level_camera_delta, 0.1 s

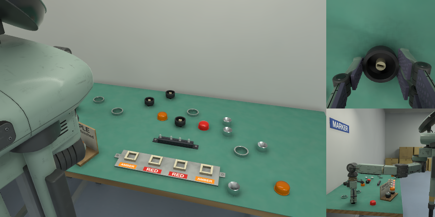R -438 679 1143, 0 100 0, -98 0 -18, 47. Base. Camera 716, 0 52 85, 100 -1 0

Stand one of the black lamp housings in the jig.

R500489500500500500492
